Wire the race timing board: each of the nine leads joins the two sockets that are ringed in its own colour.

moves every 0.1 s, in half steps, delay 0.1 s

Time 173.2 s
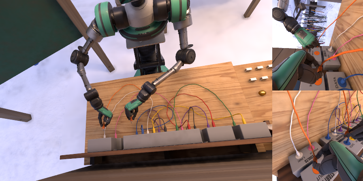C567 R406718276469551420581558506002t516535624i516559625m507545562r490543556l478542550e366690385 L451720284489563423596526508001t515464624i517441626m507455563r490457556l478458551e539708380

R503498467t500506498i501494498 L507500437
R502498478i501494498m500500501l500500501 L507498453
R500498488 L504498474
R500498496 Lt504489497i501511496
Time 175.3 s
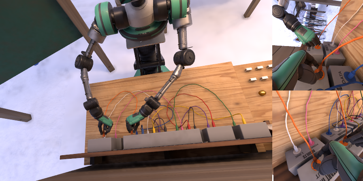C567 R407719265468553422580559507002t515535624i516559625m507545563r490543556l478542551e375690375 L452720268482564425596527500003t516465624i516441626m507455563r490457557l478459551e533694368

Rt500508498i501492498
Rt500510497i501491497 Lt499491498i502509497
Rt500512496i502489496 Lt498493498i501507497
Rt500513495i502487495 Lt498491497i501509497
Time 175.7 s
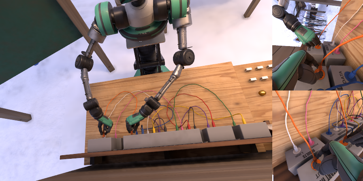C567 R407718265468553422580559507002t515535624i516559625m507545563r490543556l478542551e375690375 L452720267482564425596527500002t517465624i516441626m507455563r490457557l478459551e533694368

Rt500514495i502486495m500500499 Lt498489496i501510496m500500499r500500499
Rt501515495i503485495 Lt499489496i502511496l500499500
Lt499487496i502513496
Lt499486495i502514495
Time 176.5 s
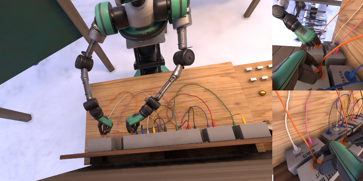C567 R407718265468553422580559507001t516536624i518559625m507545562r490543556l478542551e375690375 L452720267482564425596527501002t516464624i516441625m507455563r490457556l478458551e533694368

R503498483503506499500t504535482i506467481 L501504487t501473488i505527487
R499496478i507466481 L505504480496498500500t501470485i506530484
R497500477 L507504476t502467483i507533481m500500499
R497500477m500501500 L507502476t502466482i507535480
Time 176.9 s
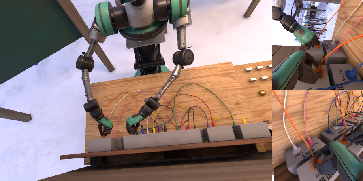C567 R408718263466554424581559505000t516537623i516558625m507545563r490543556l478542551e377690372 L452721266484562423596527501000t516464624i516442625m507455563r490457556l478458551e532694368

R495500476 L504504477500498500500
R495500476 L506506478
R495500476
hold
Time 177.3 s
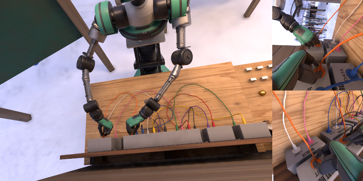C567 R408718262466555424581559506000t516537623i516558625m507545563r490543556l478542551e379689371 L452720264484561423596527501000t517463623i516441625m507455562r490457556l478458551e530693368

Lt503466482
hold
hold
R496502488t503530485i506470484l500500499 L505504487t502470485i506531483
R497500493t502527488i505473487 L502504492t501473488i505528486
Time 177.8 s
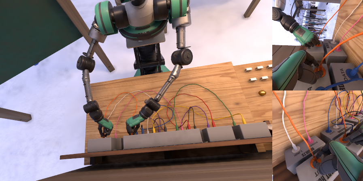C567 R408718262466555424581559506000t516537623i516558625m507545563r490543556l478542551e379689371 L452720264484561423596527501000t518463623i517441625m507455562r490457556l478458551e530693367

R498500499t502524489i504475488 L501502498t500475489i504526488
R499500502t502523490i505477489l501500500 L501500503t501477490i505524489
R499498502t502522491i504478490 Lt501478491i504523490
R499498502t502521492i504479491 L500500500t501479491i504522490
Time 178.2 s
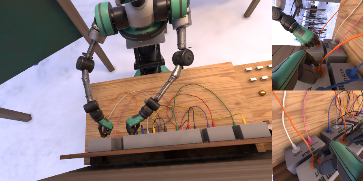C567 R408718262466554423581559505000t516537623i516558625m507545563r490543556l478542551e378690372 L452720265484561422596527502000t517463624i516441625m507455562r490457556l478458551e532694368

Lt501479492i504521491
Rt502520492i504480492 Lt501483494i502518493l500500499
Lt500485495i500516494
Rt502518493i502482493 Lt501483494i500518493
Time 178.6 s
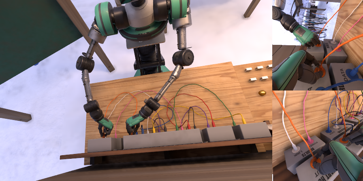C567 R408718262466554423581559505000t516537624i519559625m507545563r490543556l478542551e378690372 L452720265484561422596527502001t517464624i518441625m507455562r490457556l478458551e532694368

Rt502517494 Lt502482493
Rt501509497i499489496 Lt501490497i501511497
R500500500t501501500i502498500 L501498498t500499500i501501500
R499498497t501499500i503501500 Lt500501500i501499500
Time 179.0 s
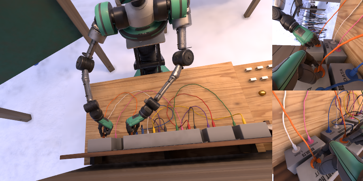C567 R408718262465554423581559505001t515537624i517559625m507545563r490543556l478542551e378690372 L452721265484561422596527502001t516464624i516441625m507455562r490457556l478458550e532694368

Rt501499500i502501500 Lt500502500i501499500
Rt500498500i501501500 Lt500502500i501498500
Rt500497500i501501500 Lt500503500i500498500
R500498512499500497500t500495500i501504500 L498498511501500498500t500504500i500496500m500500501r500500501l500500501
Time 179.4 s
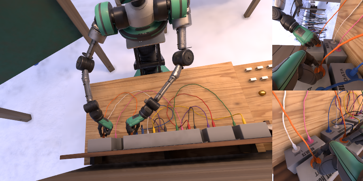C567 R408718262465554423581559505004t515535624i520562626m507545563r490543556l478542551e378689372 L452720265484561422596527502005t516467624i517438626m507455562r490457556l478458550e532694368

R498494531501500491500t500494500i498505499m500499505r500499502l500499501 L495494532501500491500t499506500i499496500m500501505r500503503l500500503
R493486554499498483500t500495500m500500506r500498506l501498505 L494488557500498484500m500501506r500502506l500501503
R485478572499496474500i496501500m500500506r500499504l501497505 L497478580499496474500m500500506l501502504
R478472584498496468500t500498500i497500500m500500505r500497504l500498506 L502468590501496468500i499499499m500499504r500500503l502503504
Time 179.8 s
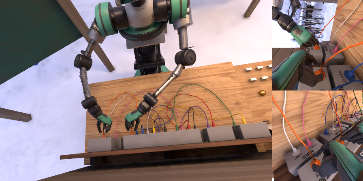C567 R407717267469556423584554505012t515529624i519567625m507545567r490542558l478541552e373690377 L452719270488562423598521502012t516472624i516434626m507456566r490460559l478458553e535695369

R470468585498496464500m500499505r500498504 L510458592500494465500m499499503r500500502l501502504
R467466578498496464500i499500500m500500502 L513458587500494465500i499500500r500500502
R468466569499496467500m499500502l501500502 L515462576501496468500m500500502r500500502l500500502
R473470561498496473500m499499501r500501502 L516466563500496472500m500500502r500500502l500500502
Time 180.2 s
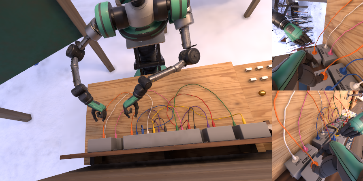C567 R401709286487560421595530507013t515527624i516567625m507544573r490539564l478539558e359686395 L454710290507562422600496506014t515473624i515433625m506455571r490460563l479461558e542697371

R478476548499498478500m500499501 L511474551501498479500r500500502
R486484531501498487500m500499501 L507482535501498487500m500500501r500500502
R494492515m500500501 L504490516m500501501
hold
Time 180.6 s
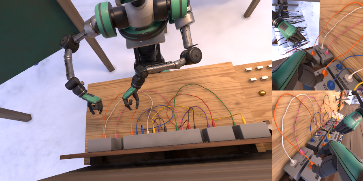C567 R398705295496561421598518508013t515527624i516567626m506543574r490540566l479539559e351678407 L457705300516560422598483508014t515473624i515433626m506455573r490460566l478461559e544695370

Lm500501501
hold
Lm500500501
hold
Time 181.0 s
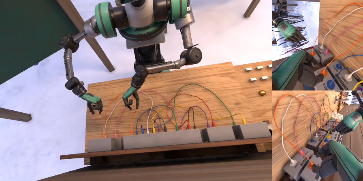C567 R398705295496561421598518508013t515527624i516567626m506543574r490540566l479539559e351677407 L457705300516561422598483508013t515473624i515433626m506456574r490460566l478461559e544695370

hold
hold
hold
hold
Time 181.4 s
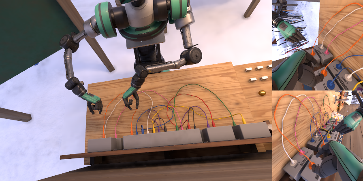C567 R397705295496561421598518508013t515527624i516567626m506543574r490540566l479539559e351677407 L457705300516561422598483508013t515473624i515433626m506456574r490460566l478461559e543695370

hold
hold
hold
hold
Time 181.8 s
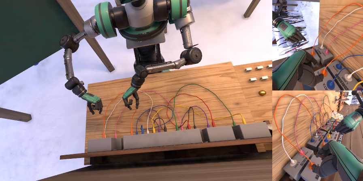C567 R397705295496561421598518508013t515527624i516567626m506543574r490540566l479539559e351677407 L457705300516561422598483508013t515473624i515433626m506456574r490460566l478461559e543695370

done
